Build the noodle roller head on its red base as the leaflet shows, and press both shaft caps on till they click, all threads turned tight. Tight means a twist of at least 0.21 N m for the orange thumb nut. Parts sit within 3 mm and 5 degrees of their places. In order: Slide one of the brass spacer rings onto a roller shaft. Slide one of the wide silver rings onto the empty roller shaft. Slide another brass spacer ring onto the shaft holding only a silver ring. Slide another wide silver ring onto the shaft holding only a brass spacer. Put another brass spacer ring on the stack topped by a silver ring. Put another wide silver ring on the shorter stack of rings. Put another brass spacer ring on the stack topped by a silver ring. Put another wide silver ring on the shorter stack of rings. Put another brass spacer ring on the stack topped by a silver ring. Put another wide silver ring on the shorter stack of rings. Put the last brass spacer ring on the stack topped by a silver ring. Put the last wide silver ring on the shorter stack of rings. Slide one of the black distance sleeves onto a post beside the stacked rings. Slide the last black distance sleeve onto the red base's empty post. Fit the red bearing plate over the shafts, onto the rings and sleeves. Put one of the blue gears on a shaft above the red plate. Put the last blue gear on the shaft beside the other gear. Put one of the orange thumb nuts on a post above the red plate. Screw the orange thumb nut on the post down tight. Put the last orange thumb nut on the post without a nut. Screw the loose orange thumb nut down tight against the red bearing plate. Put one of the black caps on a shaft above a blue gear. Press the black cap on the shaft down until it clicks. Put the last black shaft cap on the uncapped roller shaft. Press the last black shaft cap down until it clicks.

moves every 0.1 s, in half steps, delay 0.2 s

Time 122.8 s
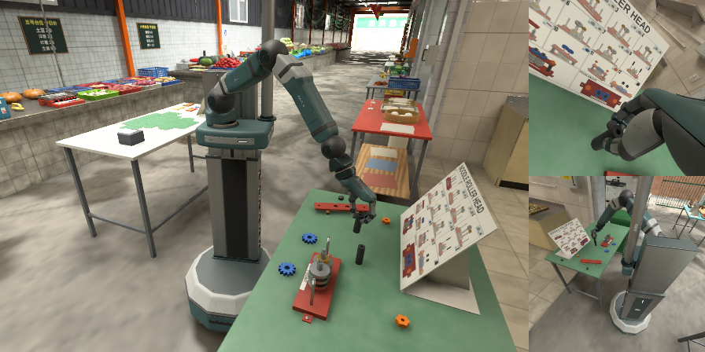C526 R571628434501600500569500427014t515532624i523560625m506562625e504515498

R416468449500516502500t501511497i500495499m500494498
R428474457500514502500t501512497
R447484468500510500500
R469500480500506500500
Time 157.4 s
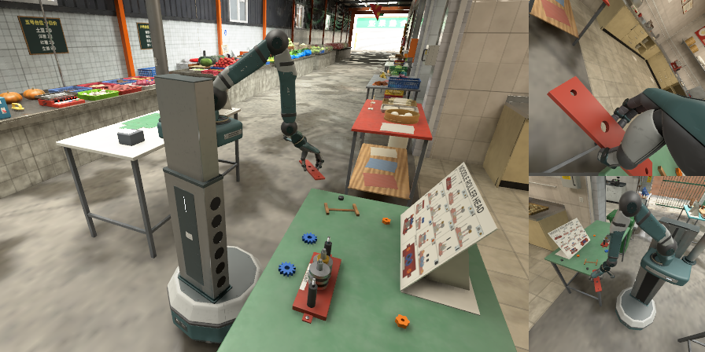C526 R557647567505599484597498523043t514517624i524575626m506575625e511508565

hold
hold
hold
B500500500
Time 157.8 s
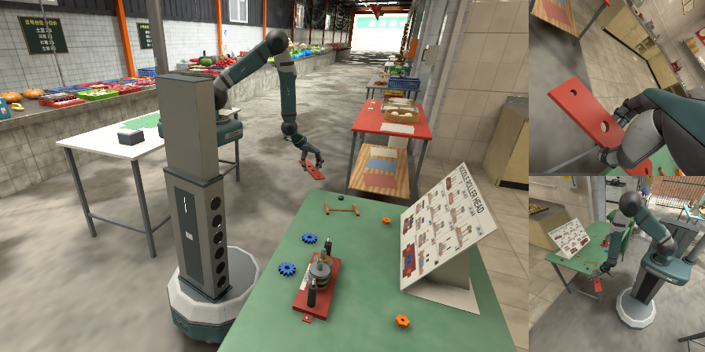C526 R557647567505599484597498523043t515517624i524575626m506575625e511508565

B497500497
B489500491
B477500482
B466501476
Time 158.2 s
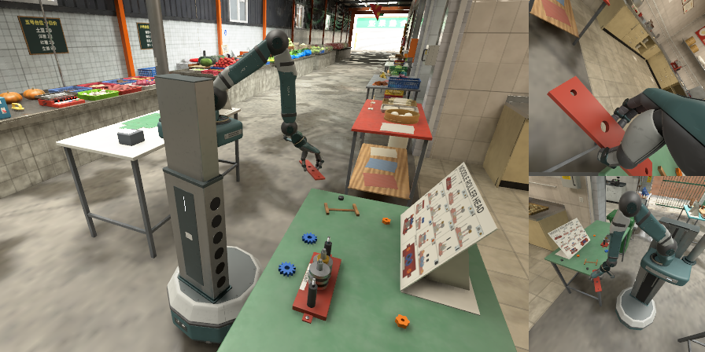C526 R557647564505599484598499521043t515517624i524575626m506575625e510508562

B456501469
R498498498 B447501462
B440502455
B436502449
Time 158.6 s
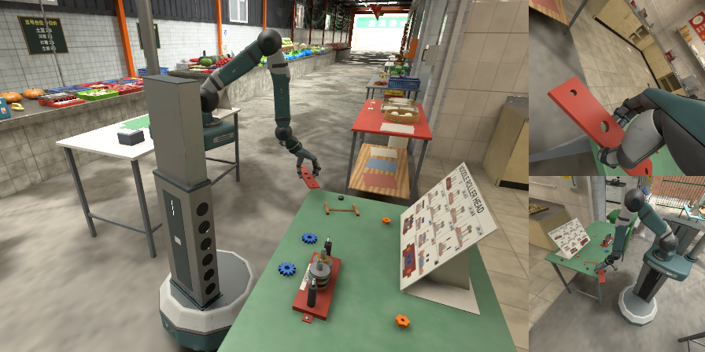C526 R548647543504599484599499513043t515517624i524575626m506575625e504508548

B433503447
B433503445
B435503446
B438503450
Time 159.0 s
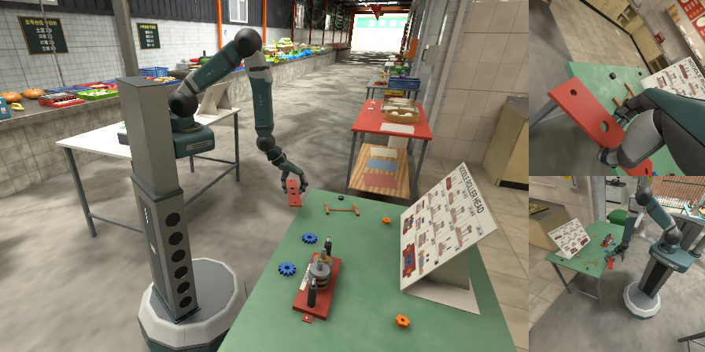C526 R524647500501599483600499496043t515517624i524575626m506575625e479508510

B443502454
B451502460
B460501467
B471501476
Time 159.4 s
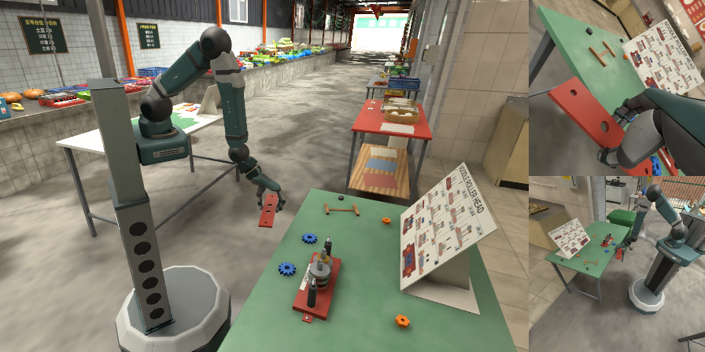C526 R500647470499599484598498482043t515517624i524575626m506575625e457508486

B482500485
R502498502
hold
hold
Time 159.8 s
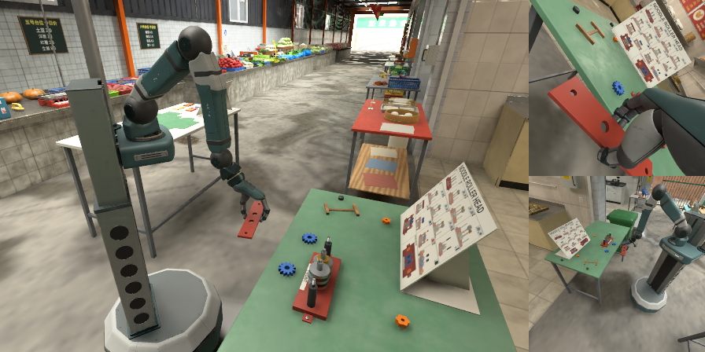C526 R491647460498599484598498478043t515517624i524575626m506575625e448508479

hold
hold
hold
hold
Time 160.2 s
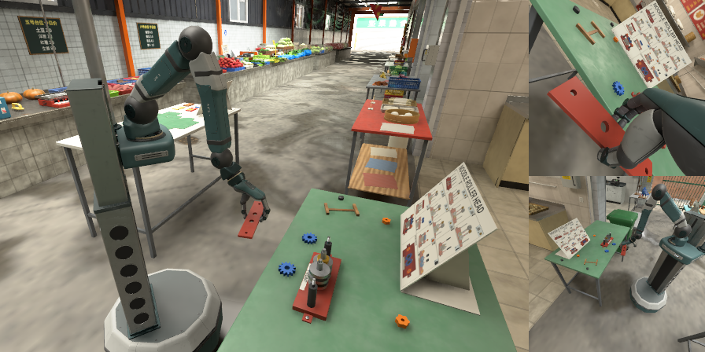C526 R491647460498599484597498478043t515517624i524575626m506575625e448508479

hold
R500496498
R505480495
R513464486500502500500
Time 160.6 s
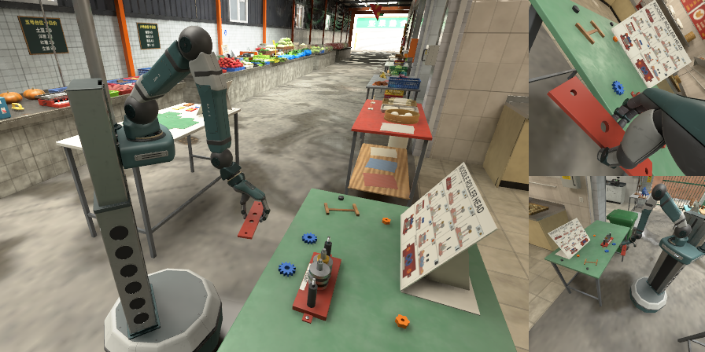C526 R491646460498599484597498477043t515517624i524575626m506575625e448508479

R528464466500504500500
R546472445500508500500
R556478433500508500500
R559480431500508500500
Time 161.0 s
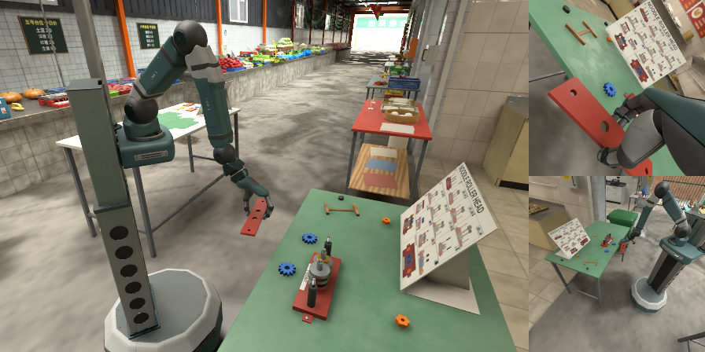C526 R497640453497599484597499474043t515517624i524575626m506575625e445504478

R557480431500508500500
R557480429500506500500
R559480429498506500500
R559480429498506500500
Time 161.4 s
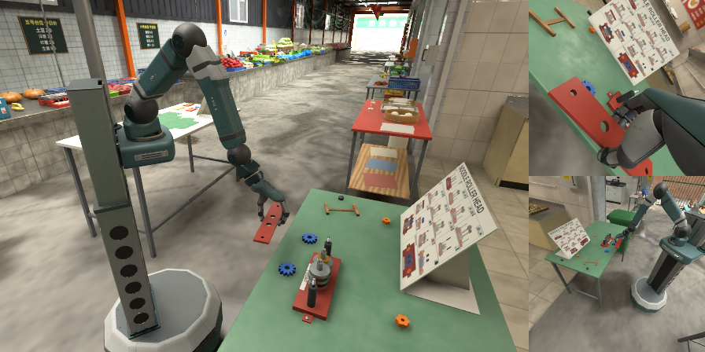C526 R509636439496599484595499469043t515517624i524575626m506575625e445507474

R557480431500506500500t502515498
R557480431500506500500
R559480431498504498500
R559480431498504498500
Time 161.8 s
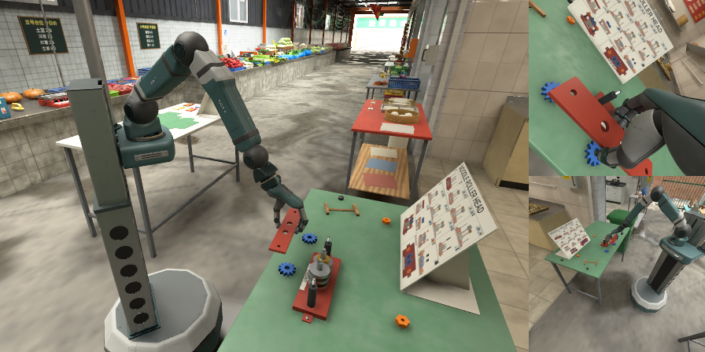C526 R522633424494599485594500465043t515517625i524575626m506575625e448513469

R559480431498504500500
R557482431500504500500
R551488438
R544498447498504498500
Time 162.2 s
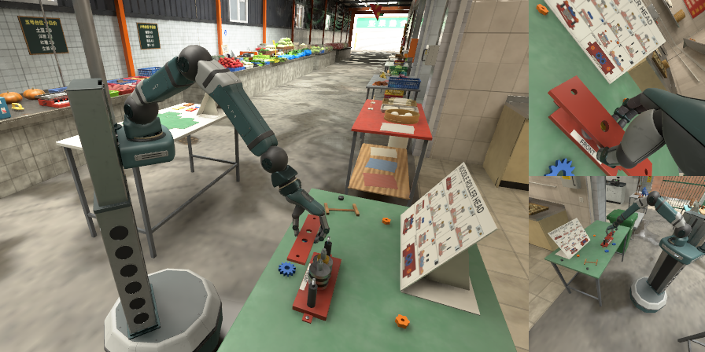C526 R533629411494599485593500463043t516517625i524575626m506575625e450520465

R528514466
R513526484
R503520494
Rt500514497
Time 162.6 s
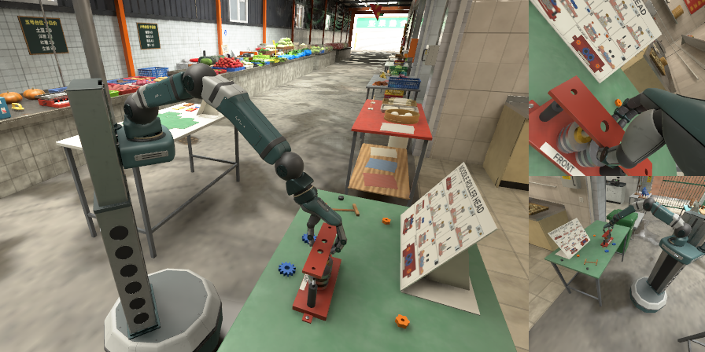C526 R541632401494599485592500461043t516517625i524575626m506575625e454533460

hold
R500498502
hold
hold
R498504502498498500500
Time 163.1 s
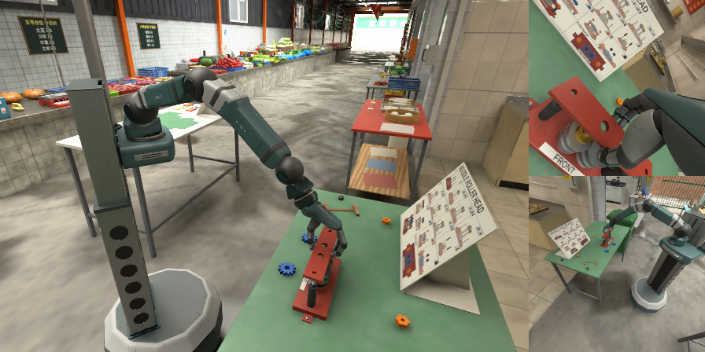C526 R541633401494599485592499461043t515517624i524575626m506575625e455534460

R498510502498498502500
R500512502
R500514500
R500514500
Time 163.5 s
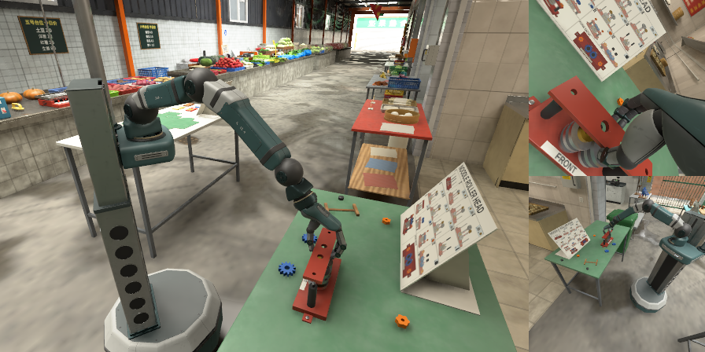C526 R541635401494599484592499462043t515517624i524575626m506575625e455535460

R500512500
R500506500
hold
hold
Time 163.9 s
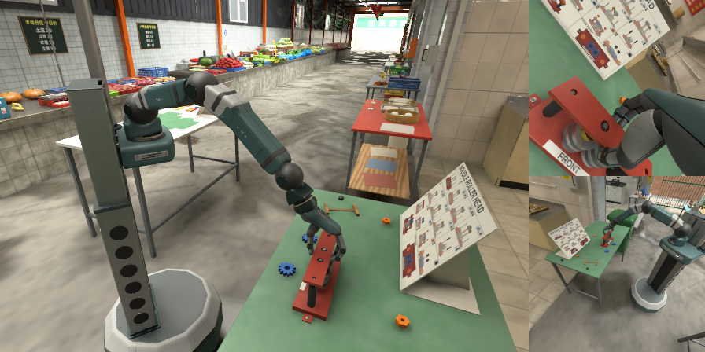C526 R541637401494599484592499462043t515517624i524575626m506575625e455537460

R500508500
R500520500t500512499i500495499m500495499
R500522500t500504500i500498500m500498500
R498518500t500499500i500501500m500501500
Rt500497500i500503500m500503500
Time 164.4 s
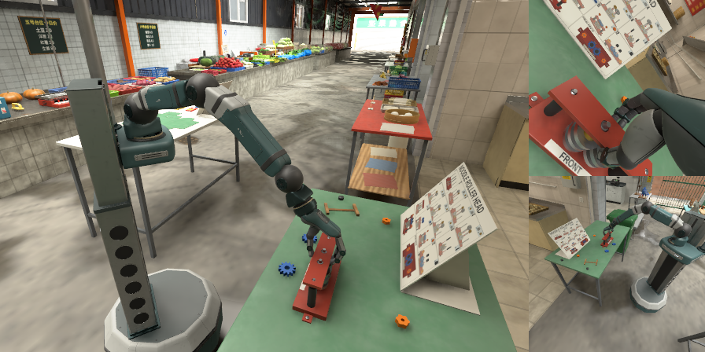C526 R541640401494599484592499462043t515517624i524575626m506575625e456539459

Rt500495500i500505500m500505500
R500500502t500494500i500508500m500506500
Rt500497500i500505500
Rm500502500
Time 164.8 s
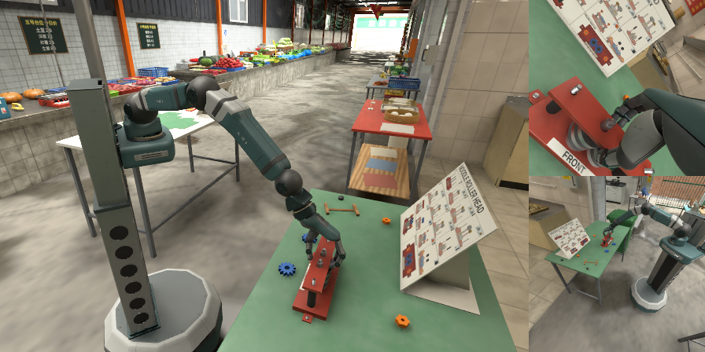C526 R541642401494598484592499462051t515513624i524579626m506579625e456540459

Rt500501500
R500490500500500500500i500499499
R500470502
R500450514t500498500i500502500m500503500
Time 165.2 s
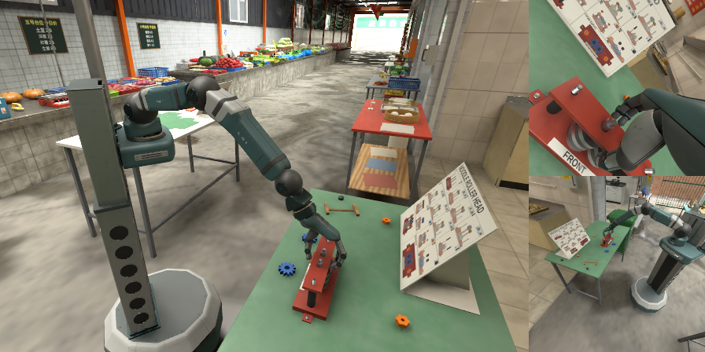C526 R541642401494598484592499462057t515511624i524583626m506582625e456540459

R500438533502500498500i500503500
R498448557506500499500m500502500
R498474581509500497500
R500498595509500497500
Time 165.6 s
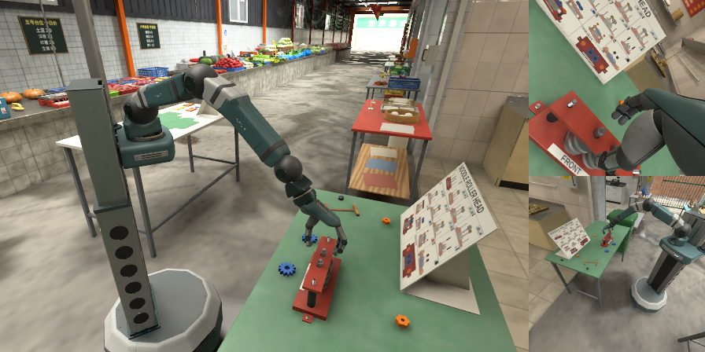C526 R541630408495599486592499462060t515510624i524585625m506585625e454529463

R499510599511500498500
R499516599511500498500
R499518599511500498500
R501526598511498498500
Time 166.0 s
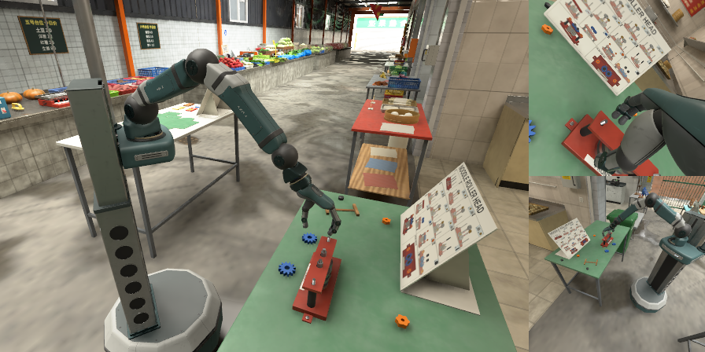C526 R540631428498600492593499462060t515509624i524585625m506585625e455521471

R500540593511498498500
R501560577508498499500
R501578553
R501578529504500501500
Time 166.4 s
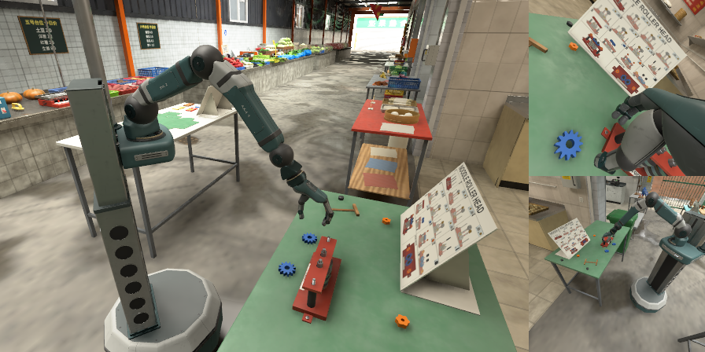C526 R540640447499600499593500463060t515509624i524585625m506585625e458522478

R500558512
R501534506500500498500
R500514502
hold
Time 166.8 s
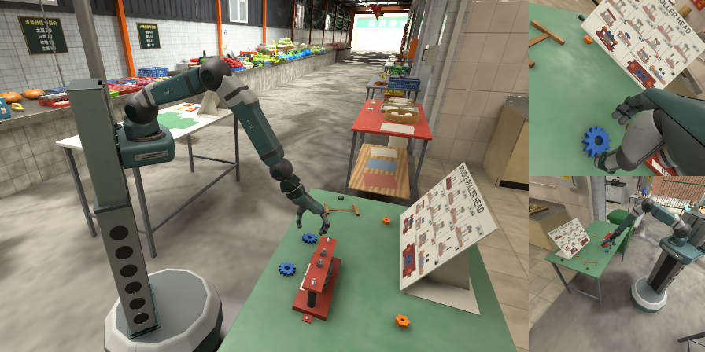C526 R540652451499600500593501463060t515509624i524585625m506585625e462530478

hold
hold
R500520502
R500538500
R500542500
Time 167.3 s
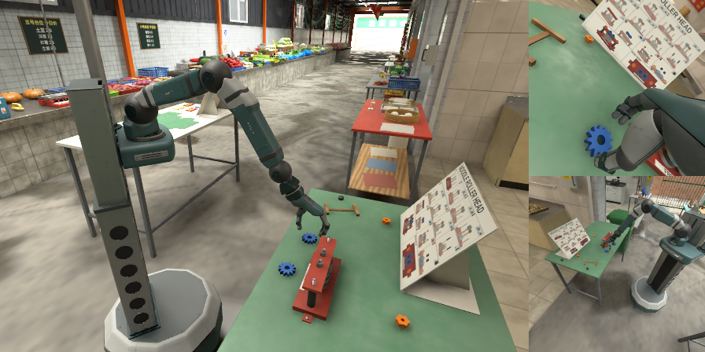C526 R541653451500600500593500463060t515509624i524585625m506585625e463532477

R500532500t500506500i500494500m500494500
R500518500t500512500i500488500m500488500
R500508500t500512500i500488500m500488500
Rt500502500i500497500m500496500
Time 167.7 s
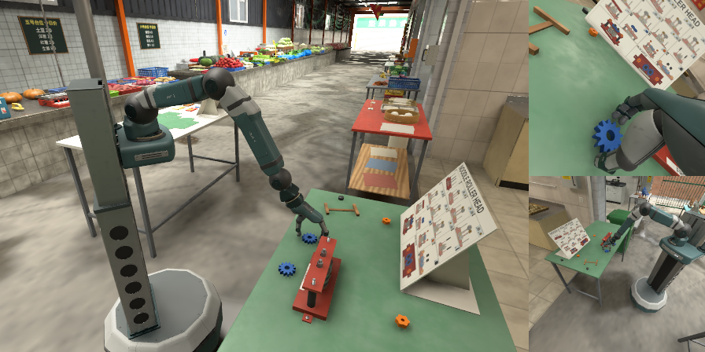C526 R541661451499600500593501463055t515512625i524582625m506582625e465537477

Rt501510498i499498499m500497498
Rt502524495i499492499m500491497
Rt503533491i499486498m499486496
Ri499486497m499486496
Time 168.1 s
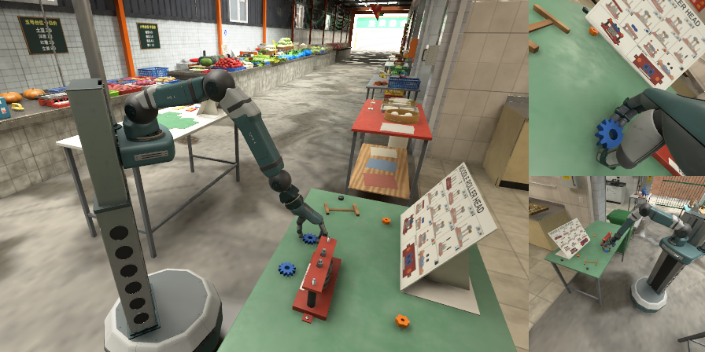C526 R541661451500600500593500463044t515517624i523577625m507577625e465537477

Rt502529491i499481496m499481495
hold
hold
R498484500t501527492i499485497m499484496
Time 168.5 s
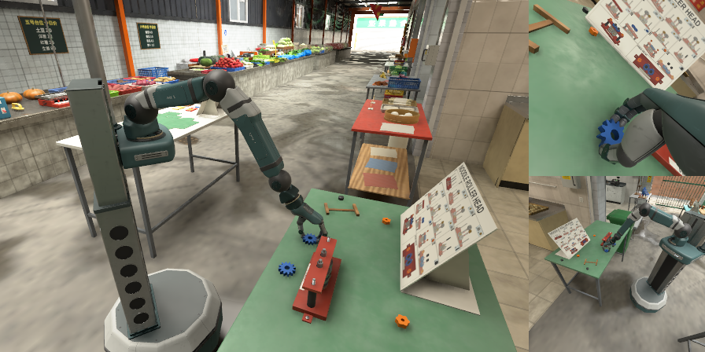C526 R541661451500600500593500463037t516522624i523574625m507574625e465537477

R499462496t501525493i499487497m499487496
R500434486500502500500t500521495i500489498m499489497
R501418474500504500500t500513497i500493499m499492498
R504412454500508500500t500512498i500494499
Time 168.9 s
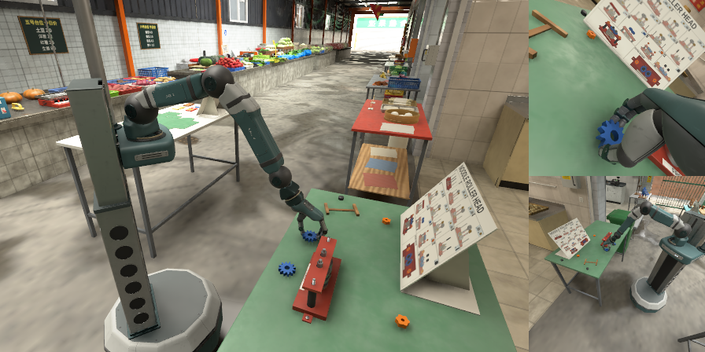C526 R541654450500600500593500463037t515521624i523573625m507574625e463531477

R505416438500510502500t500512498m499493498
R505426424500512502500
R507436414500512500500t501515497
R506452406500514500500
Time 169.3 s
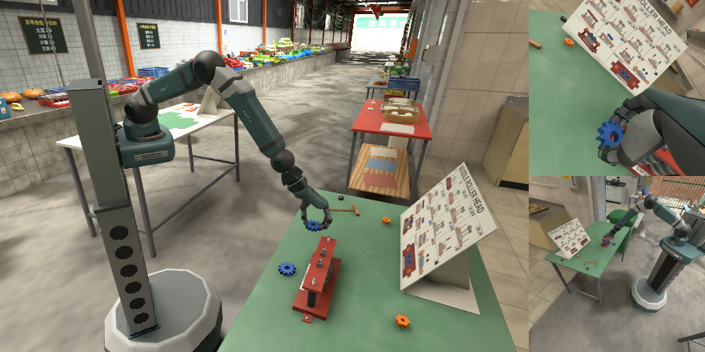C526 R541636438500600500590500457039t515520624i523573625m507574625e457522474

R507466400500514500500t501516497m499492498
R505484399500514500500i500493499
R504498407500512500500t501517497
R500506431498508500500
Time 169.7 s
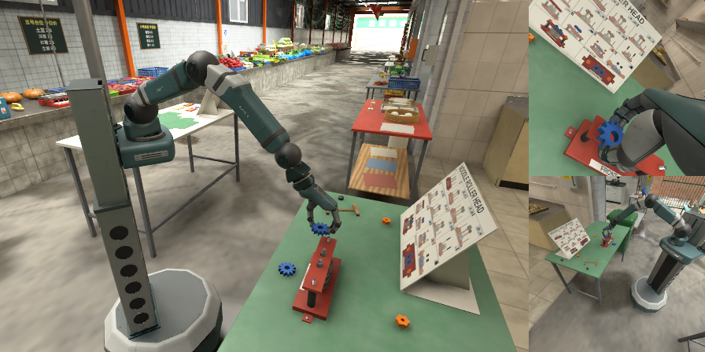C526 R543629417499600501585501448038t515520624i523573625m507574625e455526467

R496508455498506500500t501518496i500492498m499491497
R496506477
hold
hold
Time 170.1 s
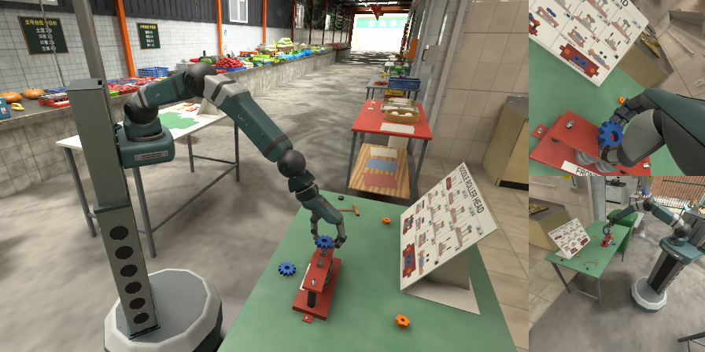C526 R543630407499600501583501444038t515520624i523573625m507574625e455532462

hold
R500510500t501519496
R502522498
R504530499
R502530500t501515497i500494499m499493498
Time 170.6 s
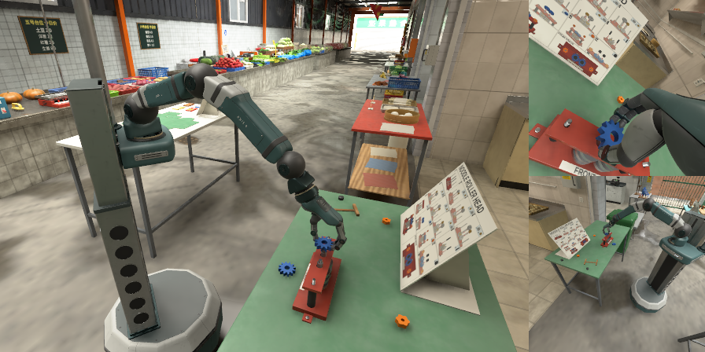C526 R543632407499600500583501444038t515520624i523573625m507574625e455533462

R500526500t500505500i500498500m500497500
R500522500t500499500i500501500m500501500
R500512500t500497500i500503500m500503500
Rt500495500i500505500m500505500
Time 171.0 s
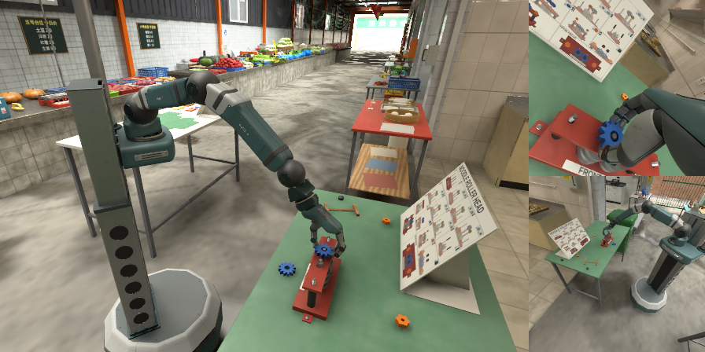C526 R543638406499600500583501444040t515519625i523574625m507574625e456537461

Rt500491500i500509500m500509500
Rt500492499i500506500m500508500
Rt500496500m500503500
Rt500500499
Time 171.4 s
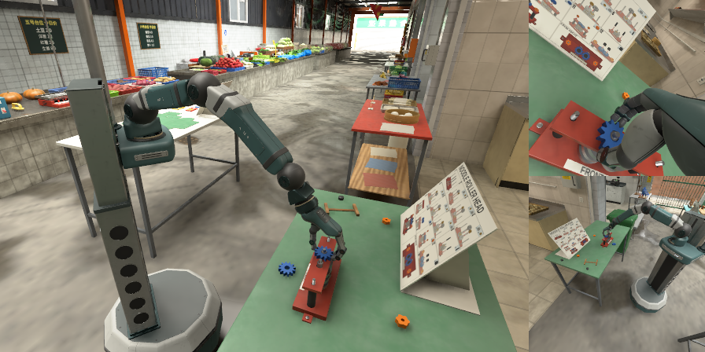C526 R543639406500600500583501444053t515512625i523581625m507581625e456538461

R500490502t500501500
R498472502t500501500
R490452508500500500500t500498500i500503500m500502500
R478438521
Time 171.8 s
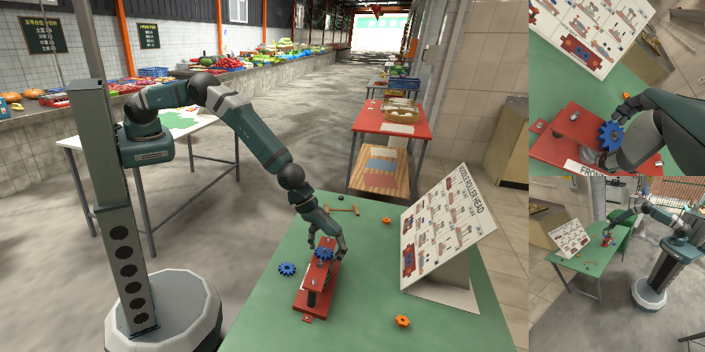C526 R543637406500600500583501444057t515511624i523582625m507583625e456536461

R463450540500498500500
R443480559
R431510569500496502500
R428526573500496502500
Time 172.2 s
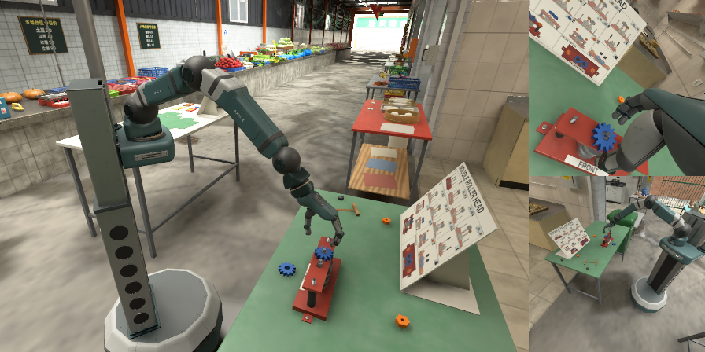C526 R537627413500600500583500445060t515509624i523585625m507585625e451521466

R426534576502496502500
R425534578502496502500
R426534576500494502500
R428534575500494500500
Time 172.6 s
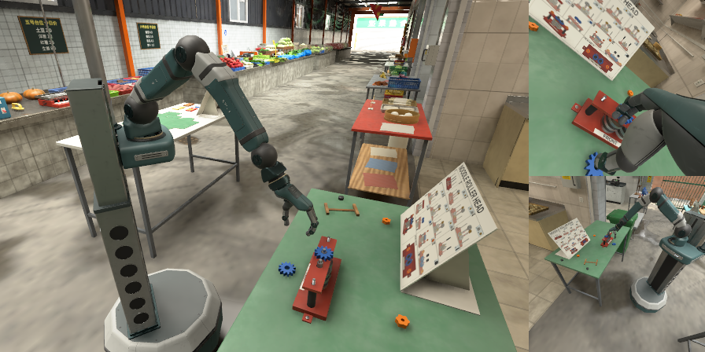C526 R522632428500600500585500447061t515509624i523585625m507585625e447511471

R428534577502494500500
R428534577502494502500
R428534575502494502500
R433534572502494500500
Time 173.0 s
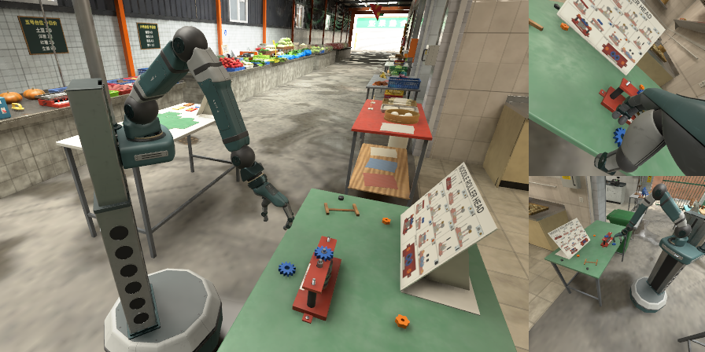C526 R506639444500600500587500451061t515509624i523585625m507585625e446507475

R445528559500494500500
R460518542
R477510525502496502500
R492506511
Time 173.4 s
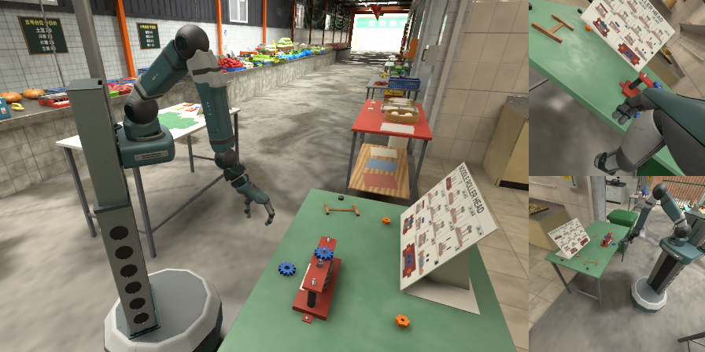C526 R493646458500600500589500455061t515509624i523585625m507585625e447507477

hold
R500500502500500500500
hold
hold
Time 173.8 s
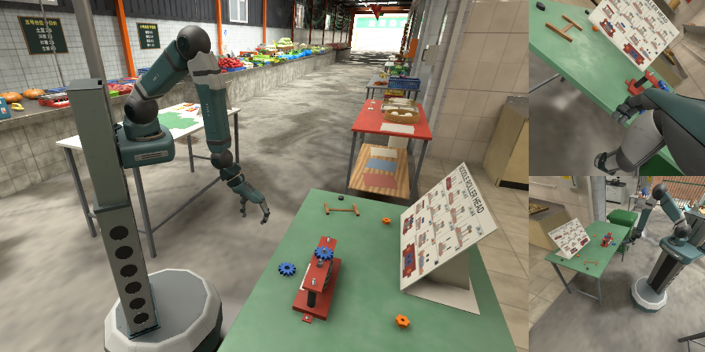C526 R491647460499600500590501456061t515509624i523585625m507585625e448508477

B501500498
B506500491
B513500480
R502502498 B520500470
